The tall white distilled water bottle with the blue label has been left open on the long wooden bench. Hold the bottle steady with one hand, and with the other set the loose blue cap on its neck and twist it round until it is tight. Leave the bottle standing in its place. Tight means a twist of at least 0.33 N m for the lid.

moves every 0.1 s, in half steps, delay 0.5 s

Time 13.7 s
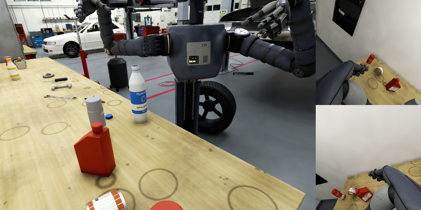C525 R437490461551544426415510448096t515488623i521606624m504606625r487607622l472604602e427538548 L576509411412548502497492600096t515512623i521394624m504394625r487393622l472396602e655555446

hold
R500504500 L500504500
R500518500e500518500 L500518500e500518500
R500534500e500534500 L500534500e500534500
R500544500e502544501 L500546500e501544502
R500546500e501546502 L500546500e501546504
R500542500e501542502 L500540500e501542502
R500536500e500536500 L500536500e500536500
R500536500e500536500 L500536500e500536500
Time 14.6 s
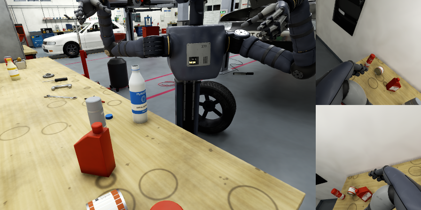C525 R437494461551544426415511448096t515488623i521606624m504606625r487607622l472604602e427543548 L576513411412548502497492600096t515512623i521394624m504394625r487393622l472396602e655559446

R500534500e500534500 L500534500e500534500
R500534500e500534500 L500534500e500534500
R502532501e498532499 L502532501e501532498
R502522501e495524496 L502524501e498526493
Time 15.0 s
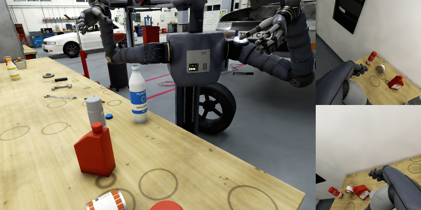C525 R437504461551544426415510448096t515488623i521606624m504606625r487607622l472604602e428552548 L576522411412548502497492600096t515512623i521394624m504394625r487393622l472396602e655568447

R500508500 L500508500
hold
hold
hold
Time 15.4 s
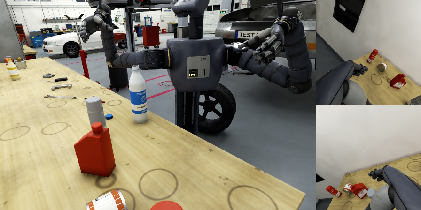C525 R437512461551544426415510448096t515488623i521606624m504606625r487607622l472604602e428560548 L576530411412548502497492600096t515512623i521394624m504394625r487393622l472396602e656576447

hold
hold
Rr500497501
Ri501500500m501500500r500476499l501488505
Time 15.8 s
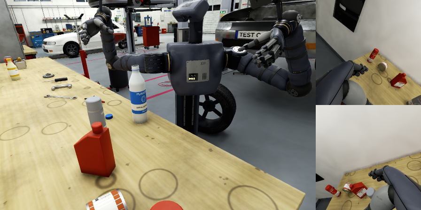C525 R437512461551544426415511448096t515488623i521606624m504606625r487607622l472604602e427561548 L576531411412548502497492600096t515512623i521394624m504394625r487393622l472396602e655577446

Ri502500500m502500500r501442481l505457504
Ri502500500r502440455l507437480
Rr502462451l505450456
Rr501489467l503478458
Rr501499488
hold
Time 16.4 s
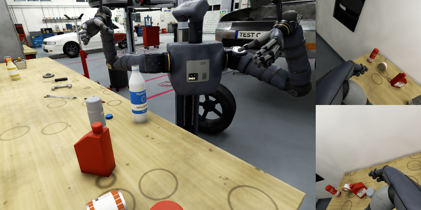C525 R437513461551544426415511448096t515488623i522605624m504606625r487591622l473597606e427561548 L576531411412548502497492600096t515512623i521394624m504394625r487393622l472396602e655577446

R500502500t500505501i501491501m500494500r500501495l500501495
R500510500501496504500t500512501i501485501m500488500
R498520499502490509500t500512501i500486500m500488500r500500497
R496532499502484513500t500513500i500489500m500488500
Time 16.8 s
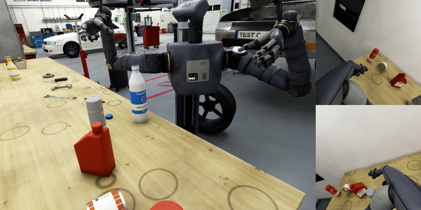C525 R437513461551544426415511448096t515488623i523606624m506606625r489540571l478538566e427561548 L576531411412548502497492600096t515512623i521394624m504394625r487393622l472396602e655577446

R494542498505482518500t500511500i500495500m500489500 L496502501
R494550498507478521500t500506500i500496500m500495500 L484510506499502504500
R496554499506476523500t500504500m501495500 L469518514500504508500
R496554499505474524500t500505500i500497500m500499500 L450528521501506511500
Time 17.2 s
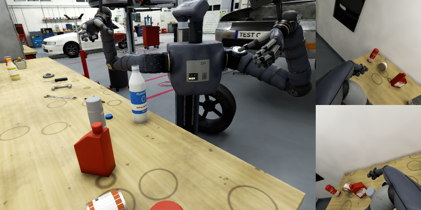C525 R437514461552545427416509446085t515496624i524593626m506598625r490540566l478539560e427563547 L576531411412548502497492600096t515512623i521394624m504394625r487393622l472396602e655577446

R494554498505474524500t500501500i500499500m500499500 L436536527499510512500
R494556498506476523500m500499500 L422542532498512516500
R496556499506476523500t500499500 L415548534499510518500
R496556499505474524500 L415548536501510519500
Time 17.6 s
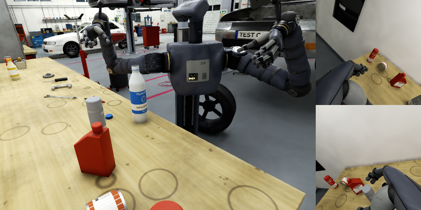C525 R436524461556555437425500434064t515507624i524586625m506587625r490540566l478539559e427571546 L574533411412547502499492600096t515512623i521394624m504394625r487393622l472396602e654580446

R496556499505474524500e505526491 L415548536499512518500
R497556497508476523500e503524490 L415548536499512518500
R497556497508476523500 L415550536499512518500
R496556499505474524500 L415550534499512518500
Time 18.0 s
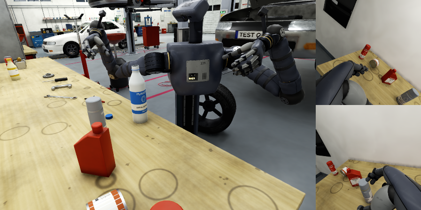C525 R435537461555567451440491420061t515509624i524584625m506585625r490540566l478539559e429578544 L559541418408537509507493600096t515512623i521394624m504394625r487393622l472396602e646592446

R498554499505474524500 L415548534499510518500
R498554499505476524500 L413550533499510518500e460548538
R499556498505476524500 L413552533499512518500e481528530
R499556498506474523500 L416554532499512516500e476530533
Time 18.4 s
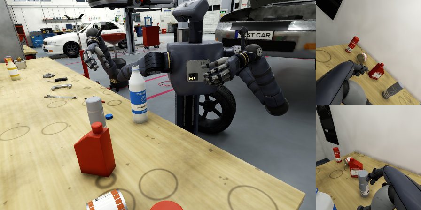C525 R434550461551579465459486410060t515509624i524584625m506585625r490540566l478539559e430583543 L539551426404524517516495599096t515512623i521394624m504394625r487393622l472396602e633608451

R500556500506474523500 L420552531499510516500e461536541
R500556500505476524500 L425548529499508516500e459536540
R501556498505476524500 L437540524501508513500e463526533
R501556498506474523500 L458530517500506508500e475516522
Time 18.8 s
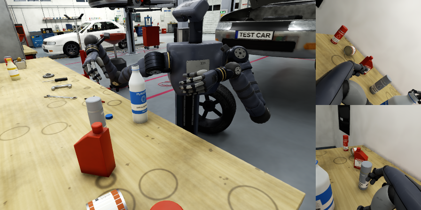C525 R433563461541588477480484403060t515509624i524584625m506585625r490540566l478539559e432587543 L520561434404510525525499597096t515512623i521394624m504394625r487393622l472396602e623619459

R502556499506474523500 L474518509500504506500
R502558499505476524500e510514501 L489508503
R502556499505476524500e510514503
R502548501505478520500e509508505
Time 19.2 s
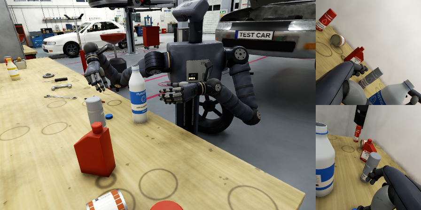C525 R432576461528595488502487401060t515509624i524584625m506585625r490540566l478539559e434590543 L502572441405499533533504594096t515512623i521394624m504394625r487393622l472396602e615626467

R502540501504482516500e509506505
R502528501503488511500
R502518501502492509500
hold
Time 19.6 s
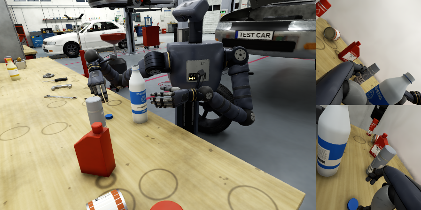C525 R432589461512599496523494403060t515509624i524584625m506585625r490540566l478539559e436593544 L497575443407495535535505594096t515512623i521394624m504394625r487393622l472396602e613627468

hold
R500516500t500502500i500498500m500498500 L490502505
R500532500t500504500 L478502510
R498536499t500512499i500494500m500494499r500501498l501500499 L469502512
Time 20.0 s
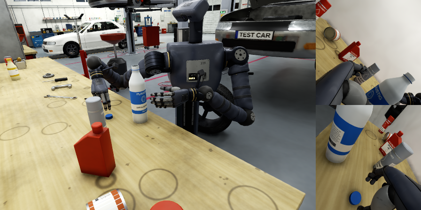C525 R432597462501600500535500407060t515509624i524584625m506585625r490540566l478539559e437594545 L498575443406495535535505594096t515512623i521394624m504394625r487393622l472396602e613627468

R500536500t500503500i500498500m500498500r500501500l501500500e509456542 L465502513
R500536500i500499500m500499500e500400566 L465504515
R499534502t500503500i500495500m500495500r500500501l500500501e499396556 L455502518e459500505
R499532502t500504500i500495500m500495500e499426533 L443500523e457492492
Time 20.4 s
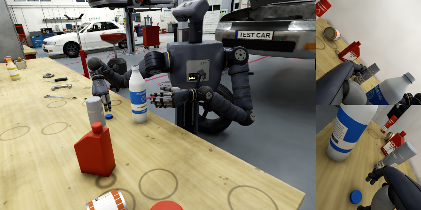C525 R432600461500600500536500407059t515510624i524583625m506584625r490540566l478539559e439595546 L496575443406495535535505594096t515512623i521394624m504394625r487393622l472396602e610627469

R499522502i500495500m500495500e502462515 L440500522e458490488
Rt500503500i500495500m500495500 L446502520e461490491
Rt500503500i500495500m500495500 L467500513e484484475
Rt500503500i500495500m500495500 Le511474453
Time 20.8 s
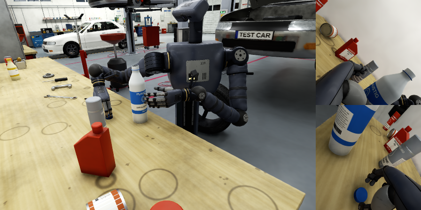C525 R432608462500600501536501407051t515515624i524580625m506581625r490541566l479539559e440580556 L488576446406495535535505594096t515512623i521394624m504394625r487393622l472396602e602628471

Rt500504500i500495500m500495500 Le523466442
Ri500495500m500495500 L501500498e523462442
Rt500505500i500495500m500495500 Le520458443
Rt499500500i500499500m500495500 Le520454445
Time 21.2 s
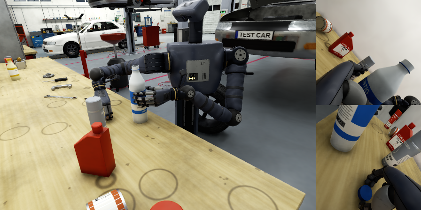C525 R431612462500600500536500407039t515519624i524574625m506574625r490541566l479539560e440575558 L476576451407495535535505594096t515512623i521394624m504394625r487393622l472396602e595625467

Rt500504499i499498499m500499499 Le517452447
Rt501514497i499493498m500495498r500500498l500500498 Le514448450
Rt502524494i499489497m500491496r500500497 L498500501t500496501i500505501m500505500r500505500l500503502e508452457
Rt502527493i499488497m499489496l501500497 L489500503e492474477
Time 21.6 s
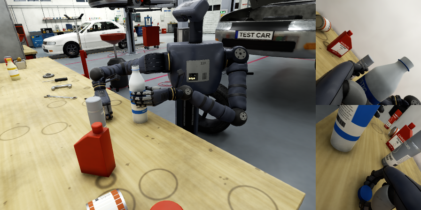C525 R432611462500600500536500407032t515521624i524569626m506568625r490541566l479539560e440575559 L475576451406495535535505594096t515512623i521394624m504394625r487393622l472396602e599617455

Ri498487497m499488496r500500497 L484500506i500506501m500505500r500505500l500503502e483494495
Rt502526492r500500497l501501498 L488498505t500493500i500506500m500505500r500505500l500504502
Rl500500498 Lt500494500m500505500r500505500
Ri498487496m500488495r500500497l500500498 Lt500495500i500504500m500505500r500505500l500503501
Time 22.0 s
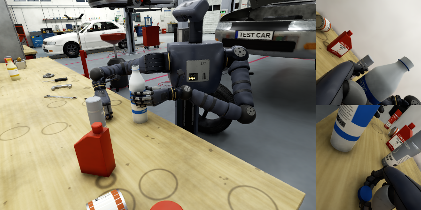C525 R432612462500600500536500407030t515522624i524567625m506566625r490541565l479539559e440575559 L475576451406495535535505594096t515512623i521395624m504394625r487393622l472396602e602607445

Lt500495500i500505500m500505500r500505500l500501501
Rr500501497l500501498 Lt500494500i500505500m500505500r500505500
Lt500494500i500504500m500505500r500505500l501506503
Lt500494500i500505500m500505500r500505500l500501500
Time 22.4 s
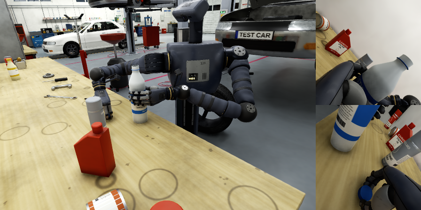C525 R432611462500600500536500407028t515523624i524567625m506566625r490540561l479540556e440575559 L473576452406495535535505594087t515505624i521404626m504401625r488401622l472401605e600606444

Rr499501498l500501498 Lt500495500i500505500m500505500r500505500l500502501
Lt500499500i500505500m500505500r500505500l500504502
R501496498 Li500499500m500505500r500505500l500512502
R501482498500498500500 Li500499500m500505500r500505500l500503501
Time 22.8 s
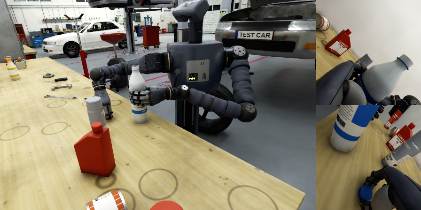C525 R432611462500600500536500407028t515523624i524567625m506566625r490541559l479540553e440575559 L473576452406495535535505594075t515498624i521409625m504407625r488407622l472402606e600606444

R500462500500494500500 Lt500496500i500502500m499500500r500505500l500506500
R500440500500490500500 L502500501t500484500i500507500m500501500r500501500
R502422501500488500500e476482481 Lt501474498i500512499m500504499r500502500
R502408501500486500500e472482475 Lt501471497i500513499m500507499r500503500l500502500
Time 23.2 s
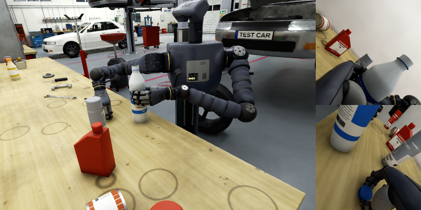C525 R432611462500600500536500407028t515524624i524567625m506566625r490542556l478541551e440575558 L473576452406495535535505594068t515496624i521413625m504413625r488413622l472408608e600606444

R501400498500486500500e467474472 Li500514499r500504500
R501396498501484498500e461468462 Lt500473497i500516499m500509499r500504500l500504501
R504396499502484499500e460470459 Lr500505500
R507398498502484501500
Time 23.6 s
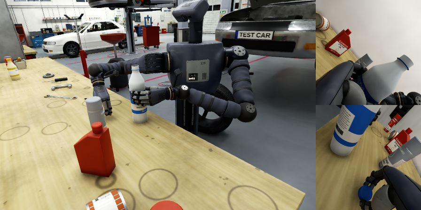C525 R431601462500600500541500409028t515524624i524567625m506566625r490542556l478541551e436571556 L473576452406495535535505594065t516494624i521414625m504414625r488415622l472415609e600606444

R514398496500484500500
R525400493501484498500 Lt499476496r500505499l501501500
R538406490502484499500
R554414486502484501500
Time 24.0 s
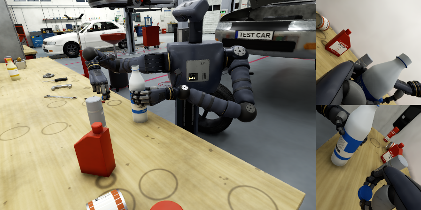C525 R432576462500600500553500415028t515524624i524567625m506566625r490542556l478541551e428565548 L473576452406495535535505594059t516490624i521416625m504416625r487417622l472417609e600606444

R568424482500484500500
R577434478501484498500e468478410
R583446478501484498500
R588460477500484500500 Lt498476497m501507499r501504500l500501500
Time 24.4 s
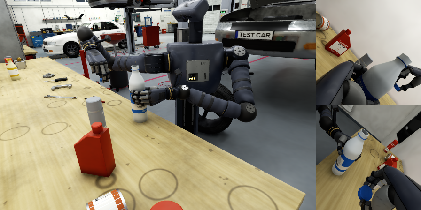C525 R436557461500600500562500421028t515524624i524567625m506566625r490542556l478541551e420557536 L473576452406495535535505594058t517489624i521416625m504417625r487418622l472418609e600606444

R587478479500484500500
R576502482501486498500
R559518484501490498500
R543520489501492498500
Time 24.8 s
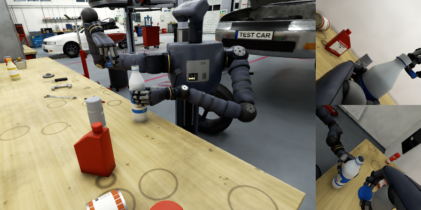C525 R451540457500600500571500429028t515524624i524567625m506566625r490542556l478541551e413551517 L473576452406495535535505594057t517489624i521416625m504417625r487418621l473418609e600606444

R527516493
R513508498500498500500
hold
hold
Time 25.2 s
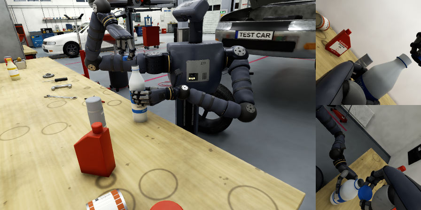C525 R469538453500600500578500438028t515524624i524567625m506566625r490542556l478541551e412550499 L473576452406495535535505594057t516490624i521417625m504418625r488418622l473418609e600606444

R499502496
R501504490 Lt497475496m500506499
R500504492
R501504496
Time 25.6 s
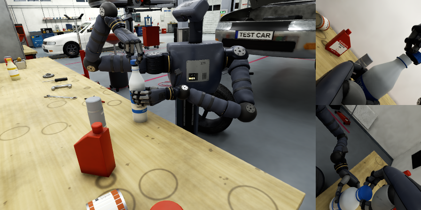C525 R474540452500600500580500440028t515524624i524567625m506566625r490542556l478541551e412550497 L473576452406495535535505594057t516489624i521417625m504418625r488418622l473418609e600606444

hold
R500502500
hold
hold
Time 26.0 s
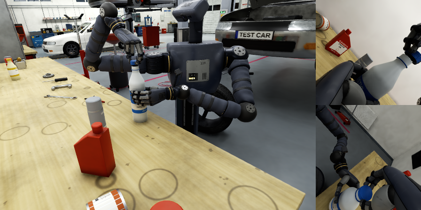C525 R474541451500600500580500440028t515524624i524567625m506566625r490542556l478541551e412550497 L473576452406495535535505594057t516489624i521417625m504418625r488418622l473418609e600606444

hold
R500502500
R500508500
R500514500
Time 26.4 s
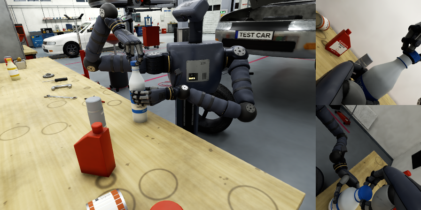C525 R474542450500600500580500440028t515524624i524567625m506566625r490542556l478541551e412550498 L473576452406495535535505594057t515489624i521417625m504418625r488418622l473418609e600606444

R500516500
R502516501
R501512498
R501504498
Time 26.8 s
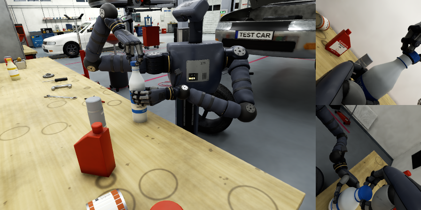C525 R474542450500600500580500440028t515524624i524567625m506566625r490542556l478541551e412550500 L473576452406495535535505594057t515489624i521417625m504418625r488418622l473418609e600606444

hold
hold
R498504499500520500500t503530490i498484495m500486494r500501500 Lt500471495i499516499m500508499r500505499l500502500
R498504499500544500500t504539484i497479493m500482492 Lt501461490i499522497m500510498r500506499
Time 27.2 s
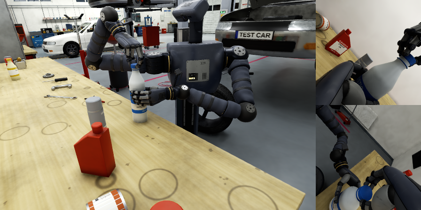C525 R474545451500600500580500440028t515523624i524567625m506566625r490542556l478541551e412549504 L473576452406495535535505594057t515489624i521417625m504417625r488418622l473418609e600606444

R500504500500568500500t504540483m500481491e502496515 Lt501459490m501511498l500503500
R501504498500582500500t505541482i496477492m499480491 Lt501457487i500526495m501514497r500507499
R501504496500564500500r500501499 Lt501458488l500503500
R501504498500536500500 Ll500504500
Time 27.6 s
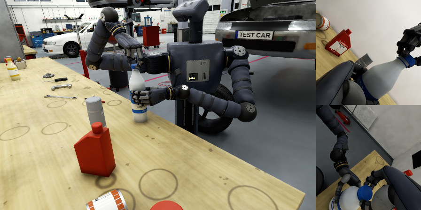C525 R474545450500600500579500439028t515523624i524567625m506566625r490542556l478541551e412549505 L473576452406495535535505594057t515489624i521417625m504417625r488418622l473418609e600606444

R501504498500522500500
R498504499500520500500
R501504498500520500500
R502504499502520501500 Lr501507499l500504500
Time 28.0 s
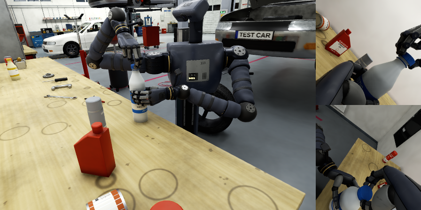C525 R474545450500600500536500407027t514524624i524567625m506566625r490543556l478541551e412548505 L473576452406495535535505594054t516487624i521418626m504418625r487419621l472419609e600606444

R500504500502520499500e500500477
R499504498501520498500e508454579
R500504500499518502500e514434616
R503502503499522502500
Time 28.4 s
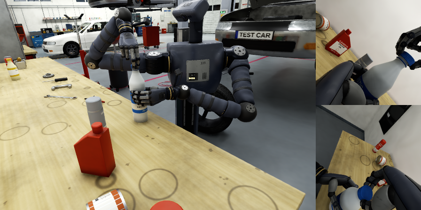C525 R473545451500600499523499403027t514524624i523567625m506566625r490543556l478542551e412548500 L473576452406495535535505594053t516486624i521418625m504419625r487420621l472420609e600606444

R502504499500550500500
R500504494501580498500
R500504500500594500500
R501504502500598500500e597358545
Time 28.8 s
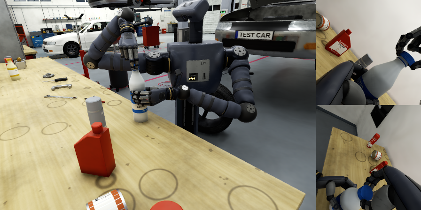C525 R473545450500600500508500400027t514524624i523567625m506566625r490543556l478542551e413540510 L473576452407495535535505594052t516486624i521419625m505420625r488421621l472421609e600606444

R501504498500598500500e577382487
R499504496500598500500e558406444
R499504498500598500500e547424424
R500504500500598500500e542440420
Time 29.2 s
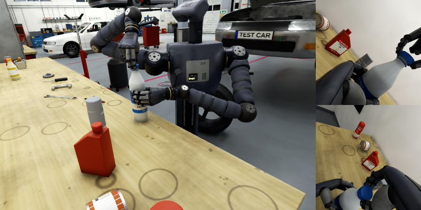C525 R473545450500600501464501407027t514524624i523567625m506566625r490543556l478542551e425517525 L473576452406495535535505594052t516486624i521419625m505420625r488421621l472421609e600606444

R500504500500598500500e544450427
R498504499500596500500t505533488i498481494m500483493e539460436
R499504498500580500500t502514497i499493498m500493498e534470456
R501504498500558500500t500499500i500501500m500501500e525482472
